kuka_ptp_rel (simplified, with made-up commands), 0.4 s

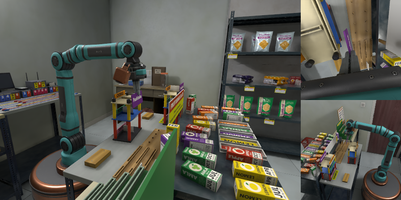R joints -28 -5 93 1 85 80, 558 272 288, 10 7 -99, 78 61 12, 2. Base. Camera 1304 -169 458, -79 56 -24, 57 82 1

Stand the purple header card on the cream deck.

PTP_REL {A1 -7.05, A2 -1.19, A3 -2.53, A4 -0.99, A5 8.21, A6 6.03}
GRIP(0.4)
